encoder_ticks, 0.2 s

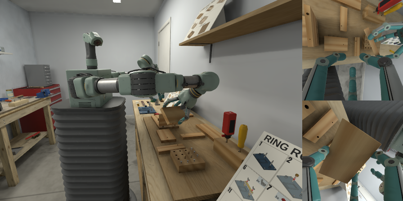R joints 97 35 -98 62 -84 127 39, 504 -184 235, -50 51 -70, -40 59 71, 98, tips 0 -69 146, 42 31 148, -40 30 148. L joints 97 14 -73 119 -136 108 27, 434 -68 281, 35 -34 -87, 63 -60 49, 40, tips 0 28 147, 24 -14 146, -24 -14 147. Torso joints 406. Base. Camera 382 -923 462, 0 97 -22, 100 -1 -1
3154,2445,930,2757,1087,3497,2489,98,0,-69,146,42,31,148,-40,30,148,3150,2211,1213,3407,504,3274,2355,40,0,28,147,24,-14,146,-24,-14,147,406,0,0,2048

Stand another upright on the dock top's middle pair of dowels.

3081,2421,1006,2809,1184,3449,2525,83,0,-44,147,34,13,147,-34,14,147,3150,2209,1212,3407,501,3273,2357,40,0,28,146,24,-14,147,-24,-14,147,406,0,0,2048
